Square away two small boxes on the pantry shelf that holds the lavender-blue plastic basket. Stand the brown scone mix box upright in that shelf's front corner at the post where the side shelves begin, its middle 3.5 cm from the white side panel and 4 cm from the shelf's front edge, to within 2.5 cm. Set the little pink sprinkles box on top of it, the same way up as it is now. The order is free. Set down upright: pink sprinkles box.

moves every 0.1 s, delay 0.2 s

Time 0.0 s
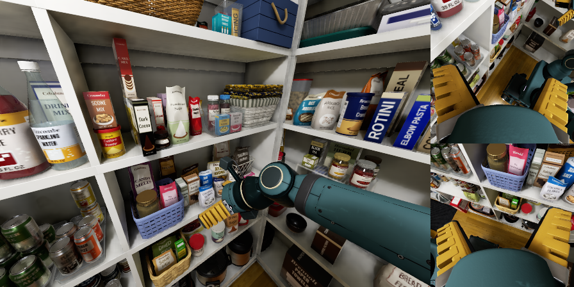C523 R504579328434563540549495587087e574537233 L394535268540564566587495451087e437530186

hold
R500497500 L500497500
R500491500e500491500 L500491500e500491500
R500483500e500482500 L500483500e500482500
R500476500e500478500 L500476500e500478501
R500475500e499479499 L500475500e499479501
R500477500e499479499 L500477500e499480501
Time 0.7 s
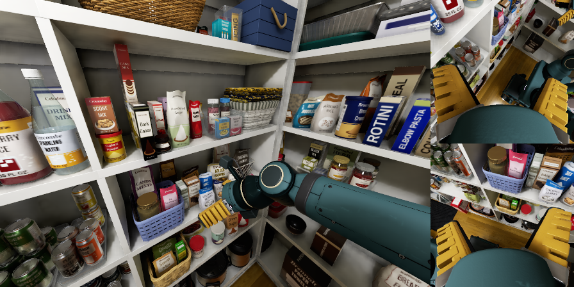C523 R504578328434563540549495587087e574537233 L394534268540564566587495451087e437530186

R500480500e500479500 L500480500e500479500
R500482500e501479501 L500483500e501479499
R500489500e502482502 L500488500e501482498
R500496500
hold
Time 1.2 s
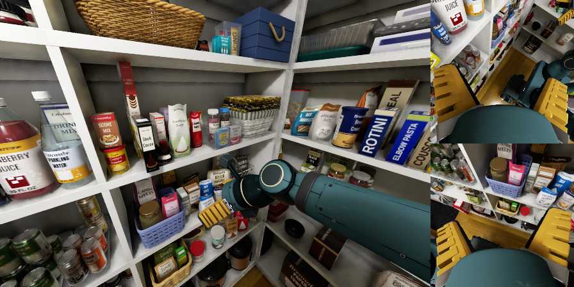C523 R504579328434563540549495587087e574538233 L394535268540564566587495451087e437530186

hold
hold
hold
R496495500500498499490
R490490500501496497500
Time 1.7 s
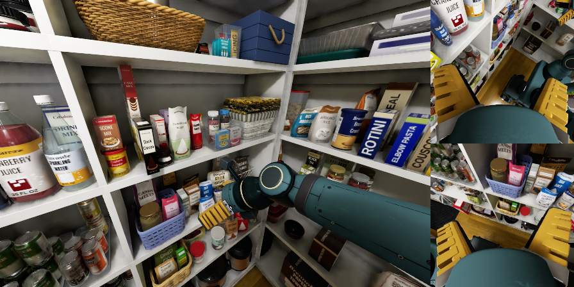C523 R504579328434563540549495587087e574537233 L394535268540564566587495451087e437530186

R481481499503493495500
R473473499504490494500
R467467499504488493500 L500500500
R464464499505486492500
R463463498507486492500
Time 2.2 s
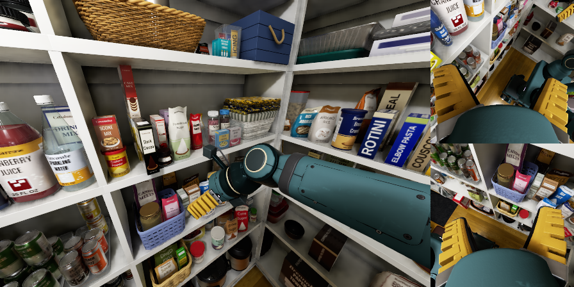C523 R493567328435568534534486593078e570533240 L394535268540564566587495451087e437530186

R463463498507486493500
R464463499507486494500
R463463500508485494500
R463466503509485495500
R464469505510485496500
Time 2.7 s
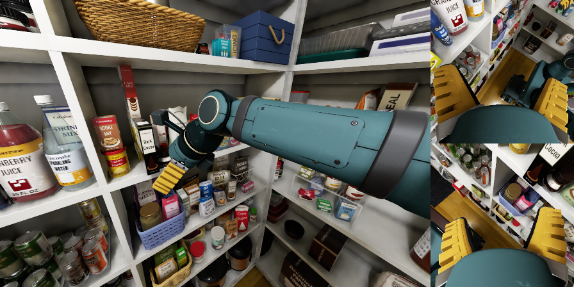C523 R471545327437573525502469595077e563527256 L394535268540564566587495451087e437530186

R466472509510486496500
R466474512510485496500
R467478516510485498500
R468482518511485499500
R469485521511485499500
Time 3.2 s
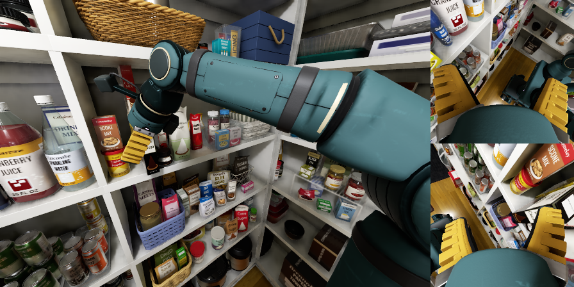C523 R454532332436573522477455586077e554526281 L394535268540564566587495451087e437530186

R470487523511486500500
R473490523510487501500
R477492521509488501500
R484494515507491501500
R490496509504495501500
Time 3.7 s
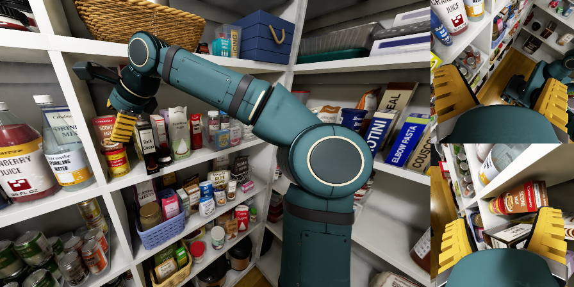C523 R439526344431570518457440567077e540531304 L394535268540564566587495451087e437530186

R495498504
hold
hold
hold
R498501504
R494503509
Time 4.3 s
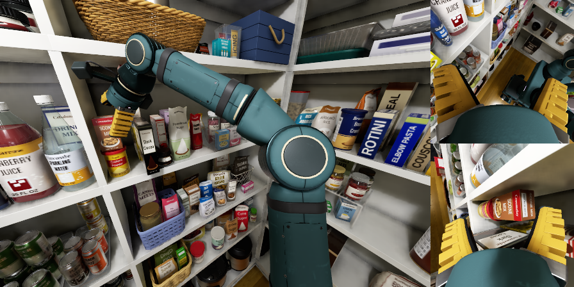C523 R436525347430569517454437563077e537533307 L394535268540564566587495451087e437530186

R489506515500499500500
R486508518
R486508517
R489508514
R491510511
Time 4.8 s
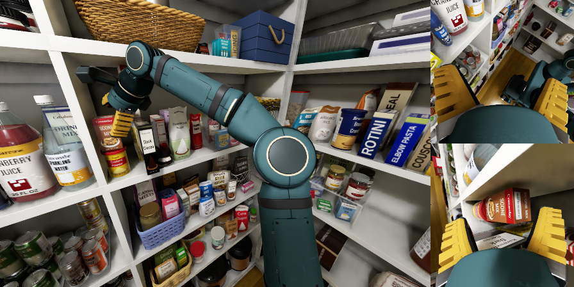C523 R431528354430569517454437563077e531536312 L394535268540564566587495451087e437530186

R492510510
R493509508
R494508506
hold
hold
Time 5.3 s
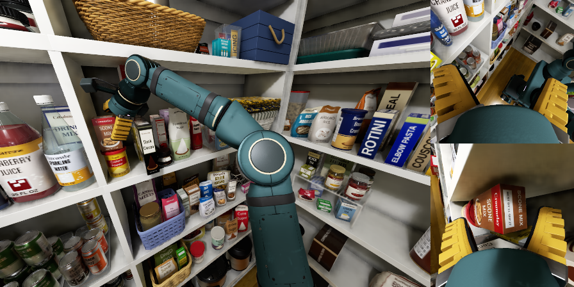C523 R427532359429569517454437563077e527538316 L394535268540564566587495451087e437530186

hold
R500500500500500500479
hold
hold
hold
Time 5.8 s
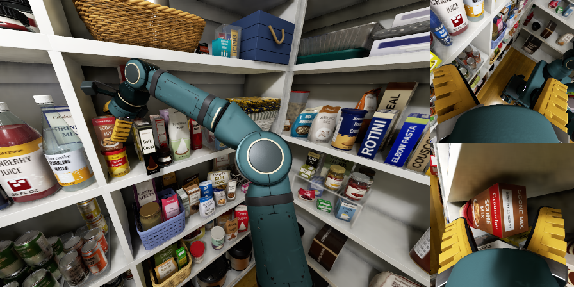C523 R426533359429569517454437563077e527538316 L394535268540564566587495451087e437530186

hold
hold
R501500498500500500490
R504498494499500500490
R506496491498500499490
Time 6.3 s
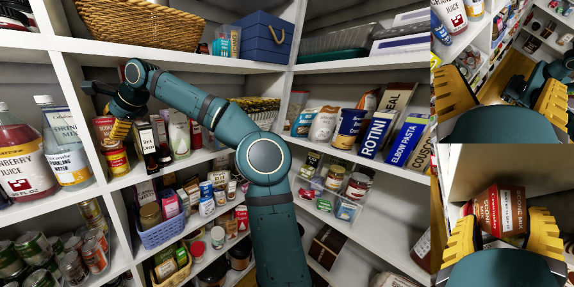C523 R426533359429569517454437563059e527538316 L394535268540564566587495451087e437530186

R507496491498500498490
R505497493499500499480
hold
hold
hold
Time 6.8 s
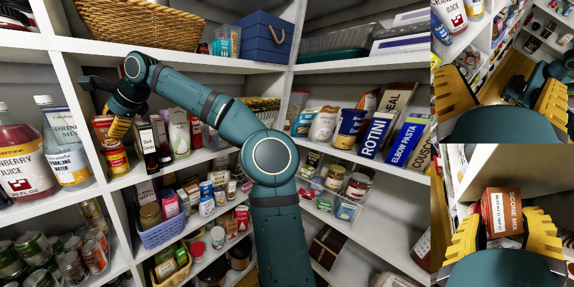C523 R429531355431570515453439564043e529537314 L394535268540564566587495451087e437530186

hold
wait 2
R504497495499500499500
R509495490498500498500
R514492485497500498500
R518492481497501498500
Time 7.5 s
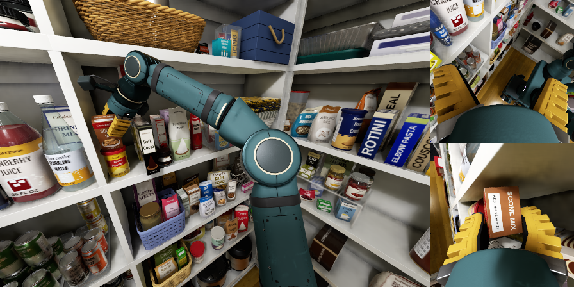C523 R430530353431571514452441565043e530536312 L394535268540564566587495451087e437530186

R523494474497503499500
R529497468497504499500
R536500466498506499500
R541506469497508499500
R543516485496511499500
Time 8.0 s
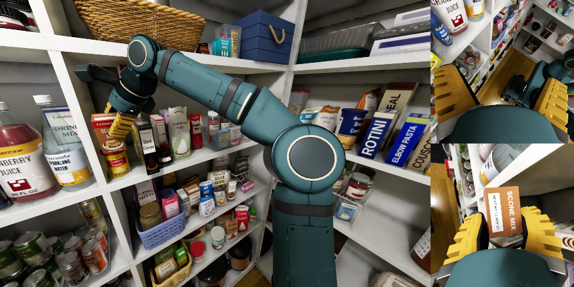C523 R443527340433573514454445570043e545529297 L394535268540564565587495451087e437530186

R544524501495512499500
R543529514495513499500
R541530520495513499500
R539530521495513499500e505499473
R540531521495513500500
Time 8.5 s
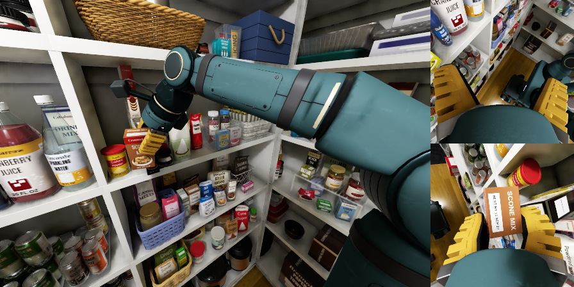C523 R466539338438575522470451582043e558525272 L394535268540564566587495451087e437530186

R540531521496513500500
R541531521496513500500
R539530521496513501500
R540531522496513501500
R540531522496513501500
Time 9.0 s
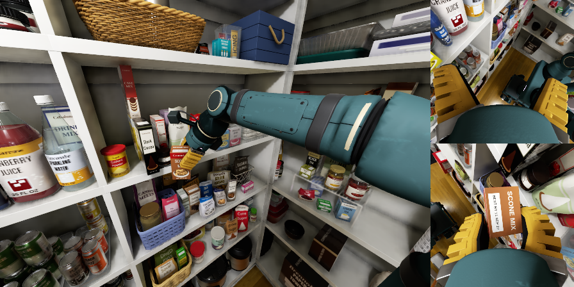C523 R487555349444577530492459591043e559525263 L394535268540564566587495451087e437530186

R538530521496513501500
R538531521496512501500
R539532522496512502500
R538531523497512502500
R537532524497512502500
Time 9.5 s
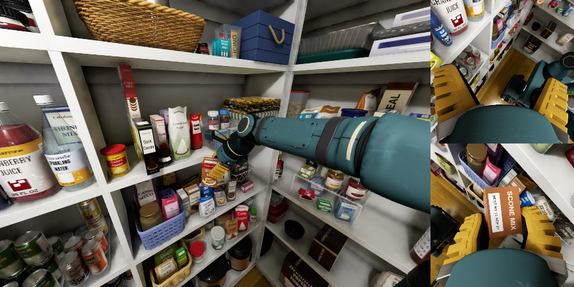C523 R511574363450578537517467593043e560526264 L394535268540564566587495451087e437530186

R536531524497512502500
R537532524497511502500
R536533524498511502500
R535532525498511502500
R536533526498511503500
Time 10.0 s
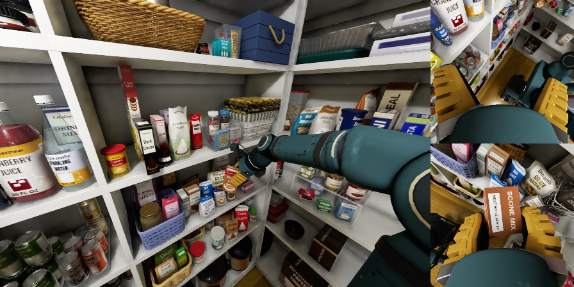C523 R529590375455578542536473589043e560526275 L394535268540564566587495451087e437530186

R535533526498511503500
R534532526498510502500
R534532526499510502500
R533534527499510503500
R532533527499509503500
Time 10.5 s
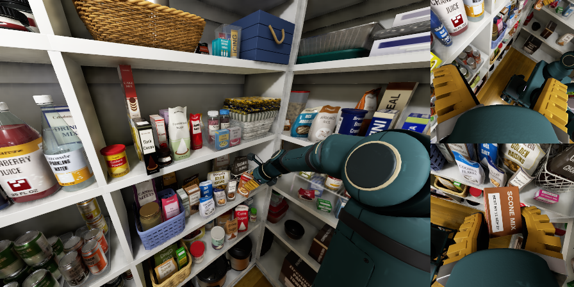C523 R548608389460578548554479581043e562531293 L394535268540564566587495451087e437530186

R533534527499509503500
R532533527499509503500
R534534528499510503500
R532532527500509503500
R532533528500509502500
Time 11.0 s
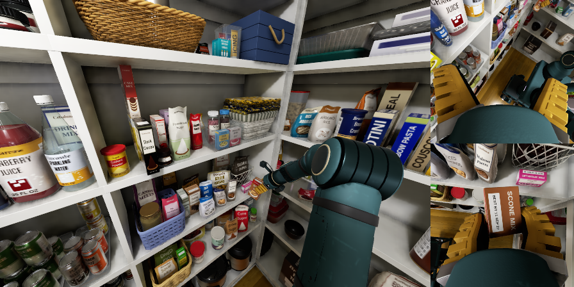C523 R566627404464577552569484571043e566543313 L394535268540564566587495451087e437530186

R530532529500509502500
R528533532500509503500e513537530
R526532534500509503500e512540529
R522529536500508503500e508541528
R516525534500507502500
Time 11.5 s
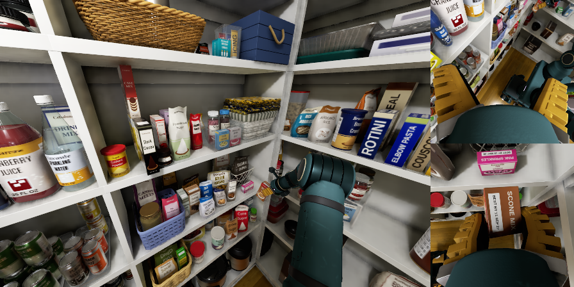C523 R583645420469576557580489559043e572562330 L394535268540564566587495451087e437530186

R510518525501505501500
R505510516501503501500
R502503507
R500500502
hold
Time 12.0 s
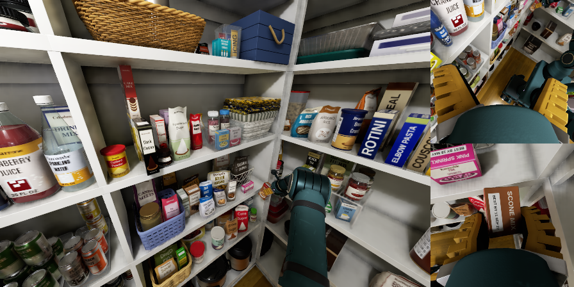C523 R590656433472575559586492551043e573576338 L394535268540564566587495451087e437530186

hold
R500496501500502499500
R500492502499504498500
R499485503498508496500
R498480504498511495500
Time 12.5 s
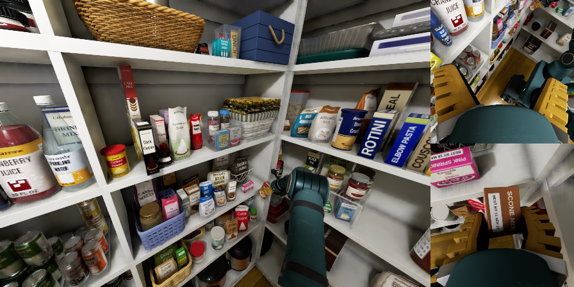C523 R590655434475576560587490548043e572574338 L394535268540564566587495451087e437530186

R498477508497514493500
R497480512496515493500
R494486520496515492500
R492493526496515492500
R490498530496515493500
